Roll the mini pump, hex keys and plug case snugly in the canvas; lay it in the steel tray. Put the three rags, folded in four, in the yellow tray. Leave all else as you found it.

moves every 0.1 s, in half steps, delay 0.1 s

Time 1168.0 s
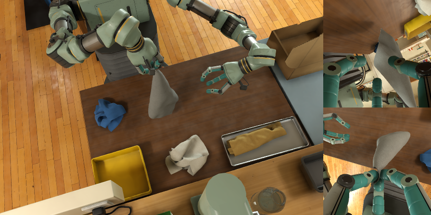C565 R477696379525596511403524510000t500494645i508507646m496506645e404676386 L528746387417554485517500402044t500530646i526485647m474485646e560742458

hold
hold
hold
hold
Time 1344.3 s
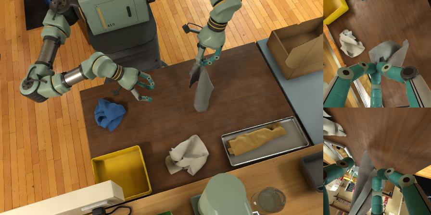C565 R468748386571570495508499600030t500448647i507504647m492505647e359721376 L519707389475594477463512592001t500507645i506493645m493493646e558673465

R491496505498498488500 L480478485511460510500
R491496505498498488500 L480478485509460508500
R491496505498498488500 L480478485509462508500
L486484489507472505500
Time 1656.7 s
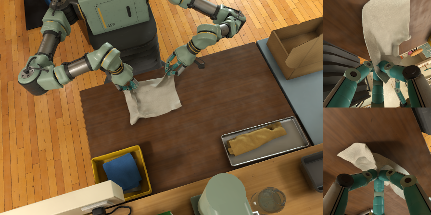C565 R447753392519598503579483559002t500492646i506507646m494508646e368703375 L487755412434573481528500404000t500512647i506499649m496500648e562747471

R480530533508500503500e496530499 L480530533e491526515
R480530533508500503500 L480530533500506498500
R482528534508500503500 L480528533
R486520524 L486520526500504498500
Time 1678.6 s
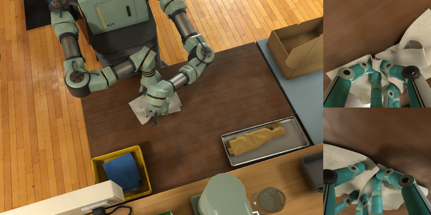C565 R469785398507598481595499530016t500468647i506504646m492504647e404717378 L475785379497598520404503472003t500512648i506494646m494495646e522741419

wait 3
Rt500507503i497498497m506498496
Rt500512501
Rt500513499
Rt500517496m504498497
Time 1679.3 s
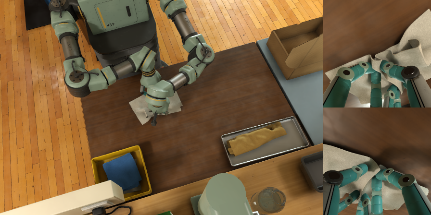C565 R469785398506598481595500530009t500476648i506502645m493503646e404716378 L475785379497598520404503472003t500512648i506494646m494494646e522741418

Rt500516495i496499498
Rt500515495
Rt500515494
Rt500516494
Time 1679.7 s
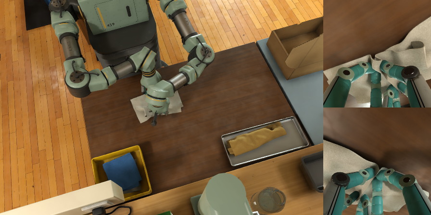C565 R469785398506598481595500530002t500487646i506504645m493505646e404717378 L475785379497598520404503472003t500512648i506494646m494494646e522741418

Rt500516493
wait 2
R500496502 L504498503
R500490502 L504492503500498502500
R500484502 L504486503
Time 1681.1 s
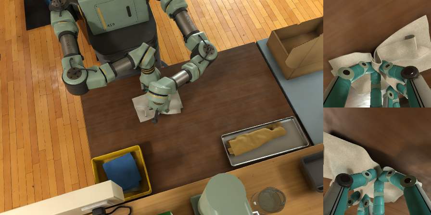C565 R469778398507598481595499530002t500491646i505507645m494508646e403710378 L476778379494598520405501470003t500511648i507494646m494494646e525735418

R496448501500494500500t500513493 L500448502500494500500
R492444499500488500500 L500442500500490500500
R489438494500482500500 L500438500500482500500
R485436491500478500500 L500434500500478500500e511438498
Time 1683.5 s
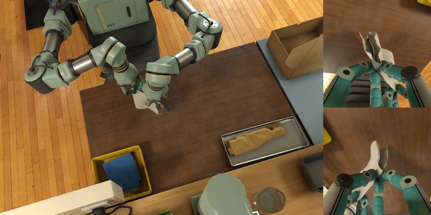C565 R454741381518598490551499586003t500491646i505508646m493508646e376700375 L472741371483598511449501414003t500511648i507494646m495494645e526701416

hold
hold
hold
hold
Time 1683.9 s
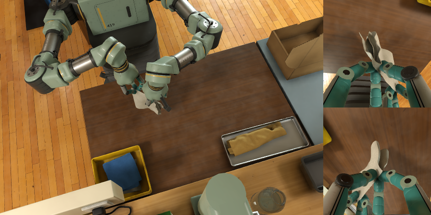C565 R454741381518598490551499586003t500491646i505508646m493508646e376700375 L472741371483598511448501414003t500511648i507494646m495494645e526701416

hold
hold
hold
hold
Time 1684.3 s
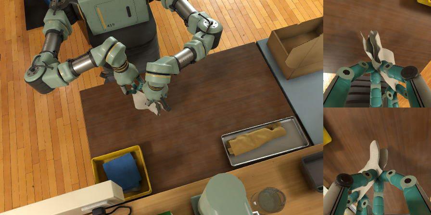C565 R454741381518598490551499586003t500491646i505508646m493508646e376700375 L472741371483598511448501414003t500511648i507494646m495494645e526701416

hold
hold
hold
hold
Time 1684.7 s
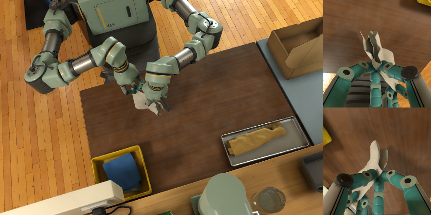C565 R454741381518598490551499586003t500491646i505508646m493508646e376700375 L472741371483598511448501414003t500511648i507494646m495494645e526701416

hold
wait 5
R482494477493488503500 L486492486493486503500
R464488451489478504500 L471488469489474504500
R449484429485470506500 L457484454483462505500
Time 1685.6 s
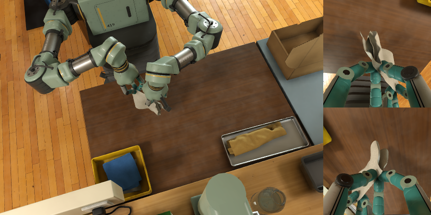C565 R453741381518598490551500586003t500491646i505508646m493508646e376700375 L472741370482598511449500414003t500511648i507494646m495494645e526701416

R443482419483466505500 L450482447483458505500
R439482415481464505500 L450480445481456505500
R439482415481464505500 L450480445481456507500
R441482417481462507500 L452480445481456507500
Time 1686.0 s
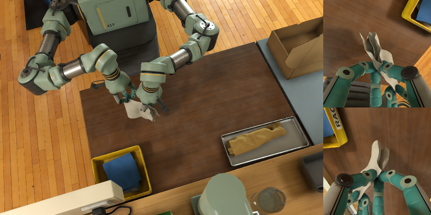C565 R445739369517597485535508593003t500491646i505508646m493508646e368702375 L465739362479598499468492406003t500511648i507494646m495494645e522701414

R441482417481464507500 L450482445481456507500
R446484414479468505500e471546501 L451486441479458505500
R450490412477472502500e473554502 L452490437477462502500
R452494411476474500500 L454494435476464500500
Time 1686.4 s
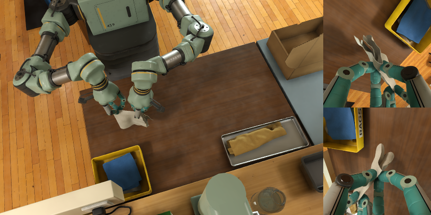C565 R436737355518596479516519597003t500491646i505508646m493508646e361706376 L457737353478596484491482402003t500511648i507494646m495494645e517700412

R454496411476476500500 L454496434476466498500
R456496411476476500500 L456494434476466498500
R456496411476476500500 L456494434476466500500
R456496411474476498500 L456494434474466500500
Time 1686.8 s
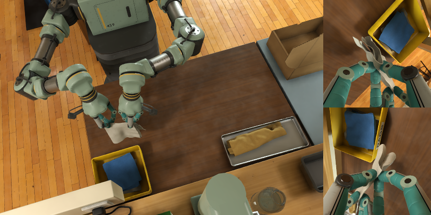C565 R429736341521593470503530595003t500491646i505508646m493508646e358715376 L450736342483593469509470405003t500511648i507494646m495494645e508699409

R458496412474478498500 L458496434474466500500
R469498418474482498500e512560504 L468498436474472498500
R480500424476488498500e522558504 L480500438474478496500
R491502432476492496500 L490500439477482494500
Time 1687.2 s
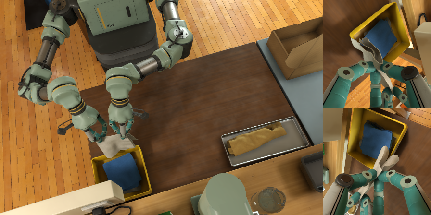C565 R423736327527588461492542590003t500492646i505508646m492508646e356723377 L444736331490589455525458413003t500511648i507494646m495494645e498699406

R495502434476496496500 L495502442477484494500
R497502435474496496500 L497502443477486494500
R496500439476498496500 L497502447477488494500
R497500455482498497500 L498500461482490497500
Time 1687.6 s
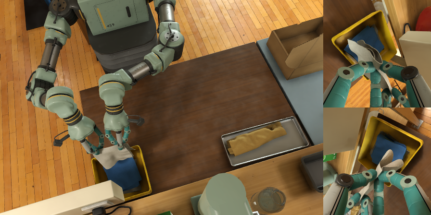C565 R422736315530582452489553584003t500492646i505508646m492508646e360730378 L442736320497583444532447421003t500511648i507494646m495494645e491701405

L500498478488494498500
R501498492494500499500
hold
hold
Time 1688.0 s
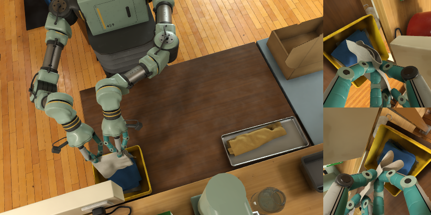C565 R421737309532578447489559580003t500492646i505508646m492508646e361733378 L442737315501578438534441427003t500511648i507494646m495494645e487702405

hold
hold
hold
hold
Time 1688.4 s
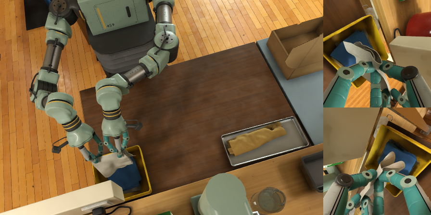C565 R421737309532578446490559580003t500492646i505508646m492508646e361733378 L442736315501578437534441427003t500511648i507494646m495494645e487702405

hold
hold
hold
R504502488494502497500 L506502491494498499500
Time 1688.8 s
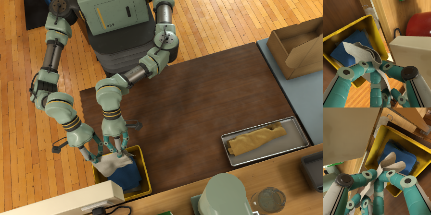C565 R421737309532578446490559580003t500492646i505508646m492508646e361733378 L442737315501578437534441427003t500511648i507494646m495494645e487702405

R509506473487502496500 L510508475487498496500
R513512462481504495500 L515514462481496495500
R516514456479504494500 L517516456479496494500
R516516454477506494500 L518514454477496494500
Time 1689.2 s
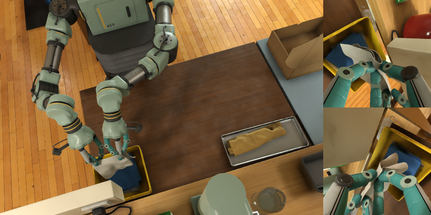C565 R422738306533575442492563577003t500492646i505508646m492508646e362736378 L442738311503575434534437430003t500511648i507494646m495494645e486703404

R516516454477506494500 L516514456477496494500
R515520460479504494500 L515520460479496492500
R512522464481504495500 L512524465481496495500
R512526467483504495500 L511526469483496495500
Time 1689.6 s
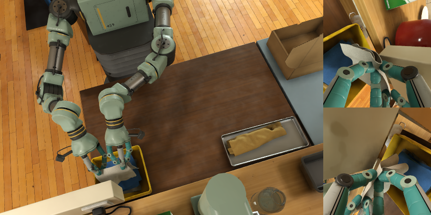C565 R425741298533567433496572570003t500492646i505508646m492508646e364740379 L445741304506567426533428439003t500511648i507494646m495494645e484707404

R511528469485504495500 L511528471485496495500
R511530471485504495500 L513528472485496495500
R511530471485504495500 L513528472485496495500
R511528471485502495500 L513530472487496496500
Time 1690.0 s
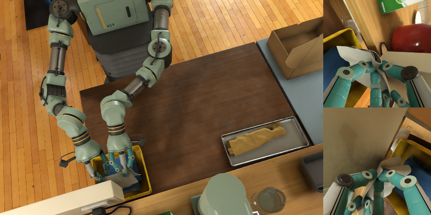C565 R426745292534560427499577563003t500492646i505508646m492508646e366745381 L446745298510560421532423446003t500511648i507494646m495494645e480711404

R511528471486502498500e519524507 L511528473487498496500
R508518479490502498500 L507518483490498498500
L505510493
hold
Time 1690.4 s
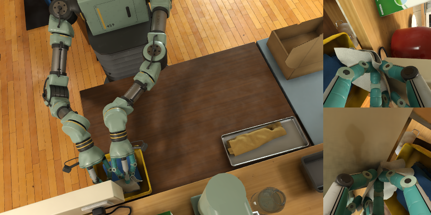C565 R428750287534554423501582558003t500492646i505508646m492508646e367748382 L448750293512554417531419451003t500511648i507494646m495494645e476715404

R502498502498502500500 L503498505498498500500
hold
hold
hold
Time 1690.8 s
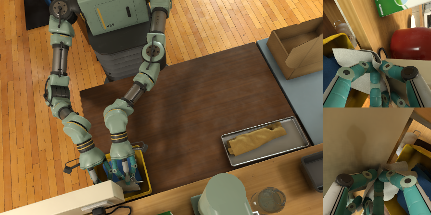C565 R428750287534553422501582557003t500492646i505508646m492508646e368749382 L448750292512553416532418452002t500511648i507494646m496494645e475716404

hold
hold
hold
hold
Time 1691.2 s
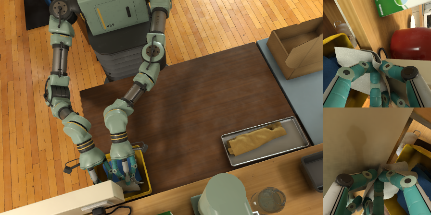C565 R428751287534553422501582557003t500492646i505508646m492508646e368749382 L448750292512553416532418453002t500511648i507494646m496494645e475716404

hold
hold
hold
hold
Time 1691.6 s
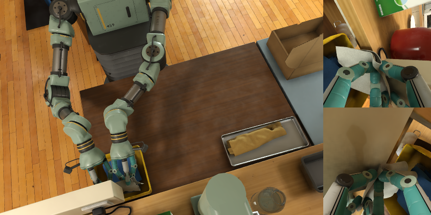C565 R428751287534553422501582557003t500492646i505508646m492508646e368749382 L448750292512553416532418453002t500511648i507494646m496494645e475716404

hold
hold
hold
hold
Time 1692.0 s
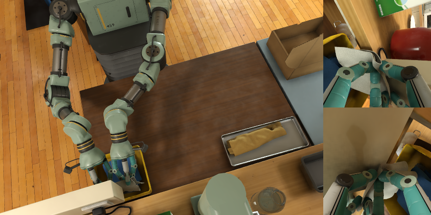C565 R428750287534553422501582557003t500492646i505508646m492508646e368749382 L448750292512553416532418453002t500511648i507494646m496494645e475716404

hold
hold
hold
R503498496500498500500 L501498506500496500500
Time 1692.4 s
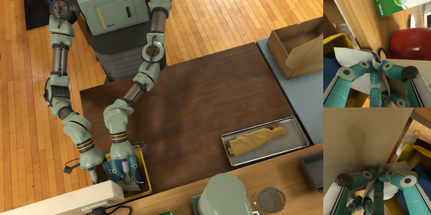C565 R428750287534553422501582557003t500492646i505508646m492508646e368749382 L448750292512553416532418453002t500511648i507494646m496494645e475716404

R504500488500496500500 L499502506500494500500
R505502483500494500500 L499504504500492500500
R506504479498494500500t500519488 L497506504500490500500
R509508473500494500500t500519487 L498506502500490500500
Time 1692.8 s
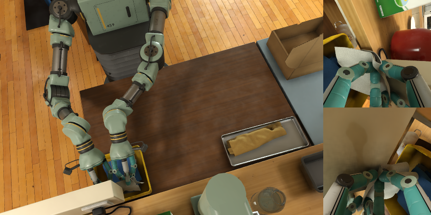C565 R428750286536553423500582557003t500493645i505509646m493509646e368748382 L448750292514553416533418453002t500511648i507494646m496494645e473716404

R509512471500494500500t500519487 L498508500500490500500
R510516475t500519487 L498510502
R510520479 L500514502
R509524483t500515489 L500516502
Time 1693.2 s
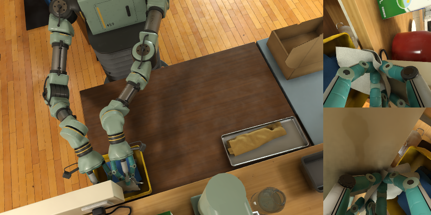C565 R428751284539553425498582557006t500501641i505516646m494515647e368747381 L448751292518553417535418455002t500511648i507494646m496494645e465717405

R509524483t500515489i497486497 L502518502
R509520483t500515488 L500514502
Rt500516488
R509510485
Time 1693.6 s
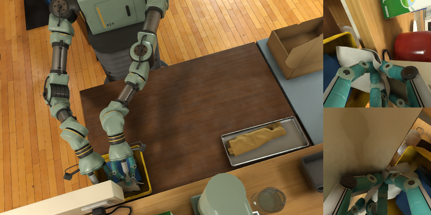C565 R428753284540553425498582557010t500502640i505518646m494517647e369747381 L448754292518553417535418455002t500511648i507494646m496494645e463718406

Rt500515489i496485497m505484496
Rt500512490m505484495
hold
hold
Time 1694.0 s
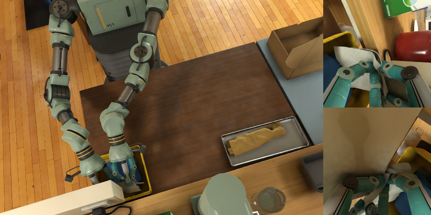C565 R429755282539554425497582557016t500507637i505520647m493520647e369748381 L447755291518553417535418455003t500511648i507494646m496493645e463719406

Ri495484496
Rm506484496
hold
Ri495484495m506483495
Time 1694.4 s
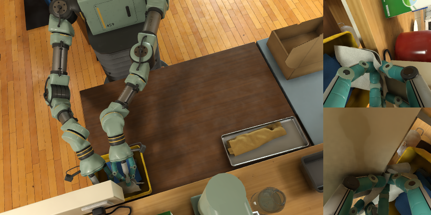C565 R428755283539553425498582557018t500508637i505521647m493521648e369748381 L447755292518553417535418455003t500511648i507494646m497493645e464719406

hold
Rm506483495
hold
Ri494483496m506483495
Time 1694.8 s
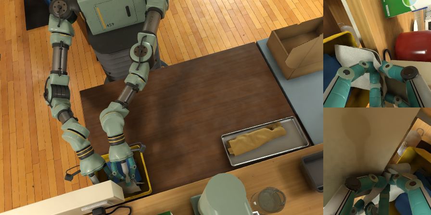C565 R428755283539552424498583556021t500509636i505523647m493522648e368748382 L447754292518553417535418455002t500511648i507494646m496493645e463719406

hold
hold
hold
hold
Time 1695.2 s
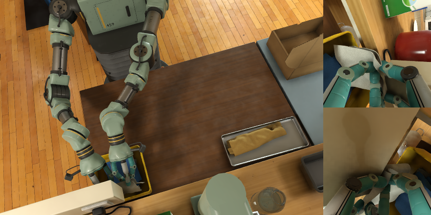C565 R428755283539552424498583556021t500510636i505523647m493522648e368748382 L447754292518553417535418455002t500511648i507494646m496493645e463719406

hold
R507498497 L503498507
R504498503504502503500 L503498509502500500500
R502498511 L502498511502502500500
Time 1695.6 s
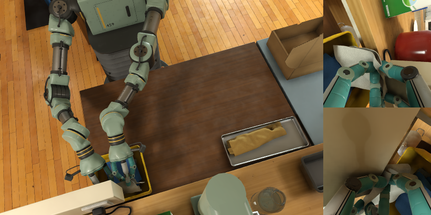C565 R428755283539552424498583556021t500509636i505523647m493522648e368748382 L447754292518553417535418455002t500511648i507494646m496493645e464719406

R499498516506502503500 L504498513502504500500
R498498522506502501500m506483495 L504498515502504500500
R498498526i495484495 L503496517502504500500
R495496528504504501500i495484495m506483495 L501494518
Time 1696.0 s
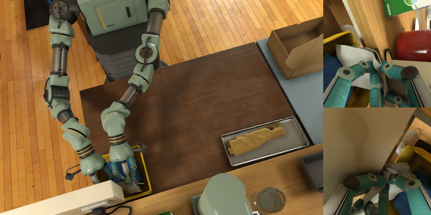C565 R428755284538554425498582558017t500507637i505521647m493520648e368749382 L448755292516554418534419453002t500511648i507494646m496493645e469718405

R493496527 L499496518504502501500
R494496525506504503500 L499498520506504503500
R493498527508502503500 L500500522508504503500
R493500527510502504500m505484495 L500500524510506504500
